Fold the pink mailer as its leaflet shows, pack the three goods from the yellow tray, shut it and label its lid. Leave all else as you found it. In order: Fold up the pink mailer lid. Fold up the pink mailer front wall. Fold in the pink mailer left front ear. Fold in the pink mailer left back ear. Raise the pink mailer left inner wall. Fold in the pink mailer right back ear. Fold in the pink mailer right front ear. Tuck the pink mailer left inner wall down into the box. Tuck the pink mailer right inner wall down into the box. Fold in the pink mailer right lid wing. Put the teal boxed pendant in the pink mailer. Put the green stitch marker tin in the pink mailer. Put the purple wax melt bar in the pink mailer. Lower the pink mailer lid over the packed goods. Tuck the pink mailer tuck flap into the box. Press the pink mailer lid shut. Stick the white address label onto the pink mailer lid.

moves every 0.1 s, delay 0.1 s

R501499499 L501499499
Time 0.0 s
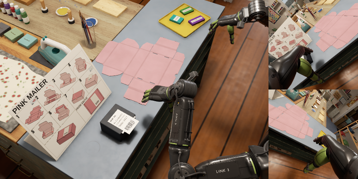C553 R607724501500600500421500561096t515488623i521606624m504606625r487607622l472604602e688719503 L528738414499600500579501438096t515512623i521394624m504394625r487393622l472396602e541725329

R501496499 L501496499
R500489499e499491500 L500489499e500491501
R500481499e499482500 L500481499e500482500
R501477499e500478500 L501477499e500478500
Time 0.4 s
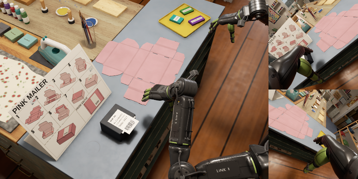C553 R607719501500600500421500561096t515488623i521606624m504606625r487607622l472604602e687715503 L528734414499600500579501439096t515512623i521394624m504394625r487393622l472396602e540721330

R501480499e501480500 L501480499e500480500
R501485499e501485500 L501485499e500485500
Le500492499
hold
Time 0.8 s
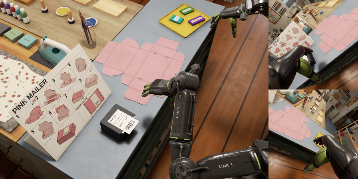C553 R607713501500600500421500561096t515488623i521606624m504606625r487607622l472604602e688708503 L528728414499600500579501438096t515512623i521394624m504394625r487393622l472396602e541714329

hold
hold
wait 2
Rt500496499i500505498m500502499r500501500
Rt498488494i500514493m500509495r500506497l500502498
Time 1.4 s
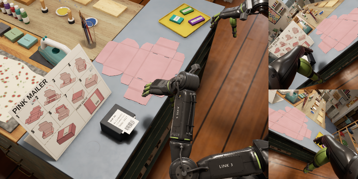C553 R607713501500600500421500561096t515488623i521606624m504606625r487607622l472604602e688708503 L528728414499600500579501438096t515512623i521394624m504394625r487393622l472396602e540714329

Rt501481488i500517489m500515490r500514492l499509494
Rt503481486i500519485m500516488r500516489l499513490
Rt500487489i500513488m500515488r500516487l497519483
Rt500493494i500508492m500510492r500510491
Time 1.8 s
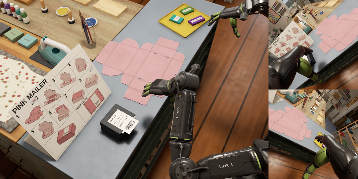C553 R607713501500600500421500561096t516468611i521625612m504622614r487621613l471614595e688708503 L528728414499600500579501438096t515512623i521394624m504394625r487393622l472396602e540714329

Rt497498497r500507494
Rl500503496
Rt500500499
Rr500501499 Lt500504499i500495498m500498499
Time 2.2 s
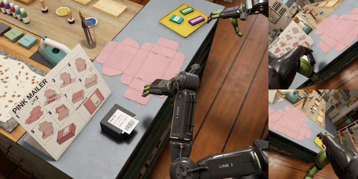C553 R607713501500600500421500561096t514464606i521630607m504630608r487630605l469624584e688708503 L528728414499600500579501438096t515512623i521394624m504394625r487393622l472396602e540714329

Lt498512494i500491495m500491495r500495497l500498498
Lt501519489i500480487m500483489r500487492l499491494
Lt502519487i500480485m500482487r500483489l499487490
Lt500513489i500485488r500483487l497481483
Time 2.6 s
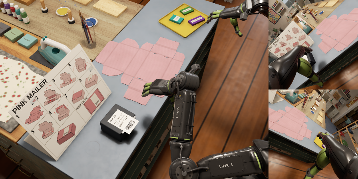C553 R607713501500600500421500561096t515464606i521630607m504630608r487631604l470624585e688708503 L528728414499600500579501438096t514523618i521385620m504385620r487388619l472394601e540714329

Lt502507493i500493492m500491492
Lt499503497i500498497m500495496r500493494
Lt498501499l500497496
Rt500501501i500499500r500499501l500500499 L501501502t499499500r500501502l501501502
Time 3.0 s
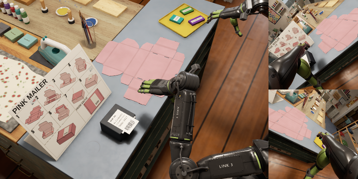C553 R607713501500600500421500561096t515464606i521630607m504630608r487631604l470624585e688708503 L528728414499600500579501438096t516536607i521371607m504370608r487370605l469376585e540714329

Rt500503503i500498502m500499501 L501512513499503500500t500495503i500503502m500502501
Rt500500501i500500501m501500500r500498502l500500501 L502523523498505501500t501498502i500501501m500501501
Rt500503502i500498501m500499500 L503527527498505501500t500494504i500503502m500502501
Rt500500501i500499500m500500501r500498502l501500500 L503527528498505501500t500489507i500506504m500504502r500501500
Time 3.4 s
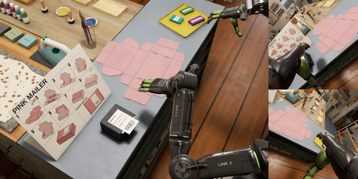C553 R607713501500600500421500561096t515466608i521629608m504629609r487630605l470623587e688708503 L528733419499600499576500435096t515533609i521372608m504371609r487372608l470378587e541717333

Rt500503502i500497502m500499501l500500501 L503527527498506501500t500499501i500500501m500501501
Rt500507505i500495503m500497502 L503525524498505501500t500495503i500502501m500502501
Rt500500499i500501500m500499500 L502514513499503501500t500503498i500498499m500499500
Rt500503502i500501500m500498501 L501503503t500505497m500500501
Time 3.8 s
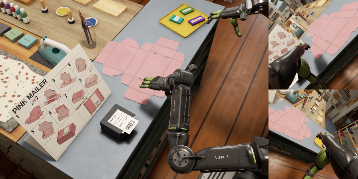C553 R607713502500600500421500561096t515470611i521624610m504628610r487628607l470621588e688708503 L529746432498600495571498429096t515527613i521375610m504373610r487373608l470378587e542722344

Rt500497498i500503499m500501500 L501499499
Rt500502502i500499501m500499501
Rt500497499i500499501m500500501
Rt500498499
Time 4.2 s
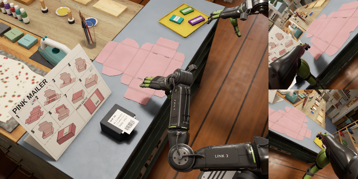C553 R607713502500600500421500561096t515469611i521626610m504627611r487628607l470621588e688708503 L530747433497600495570498429096t515533610i521374610m504373611r487373608l470378587e542722344

R500498498 L500498498
L500497498
hold
hold
hold
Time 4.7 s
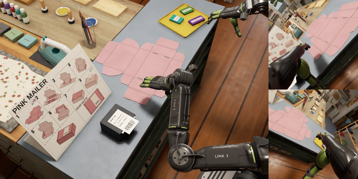C553 R607713501500600500421500561096t515467610i521626610m504627611r487628607l470621588e688708503 L529746432497600495570499429096t515533610i521374610m504373611r487373608l470378587e542722343

hold
R499499497499500501500
R497500494497500502500
R494502490494500503500e501499500
R491503487492500504500e501498500
R489502484490500505500e500498500
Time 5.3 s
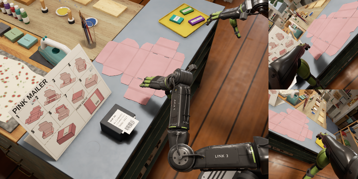C553 R605714499497600495421501561096t515467610i521626610m504627611r487628607l470621588e688708503 L529746432497600495570499429096t515533610i521374610m504373611r487373608l470378587e542722343

R487503481486500506500e500499500
R486503478483501507500e502499500
R485502474480503508500e503498500
R484500471477504508500e502497500
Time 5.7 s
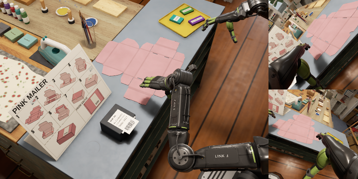C553 R599715491489596475421506561096t515467610i521626610m504627611r487628607l470621588e688708503 L529746432497600495570498429096t515533610i521374610m504373611r487373608l470378587e542722343

R484498469473505507500e502498500
R484495469469507507500e504498500
R484492469466509506500e504498500
R484488471463510505500e503498500
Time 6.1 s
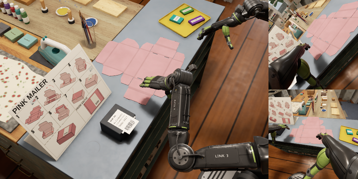C553 R590714475473573437425525561096t515467610i521626610m504627611r487628607l470621588e690706503 L529746432497600495570499429096t515533610i521374610m504373611r487373608l470378587e542722343

R484483475459513504500e505497500
R483480482455515502500e506497500
R483477491452517500500e506496500
R482476501449519498500e506496500
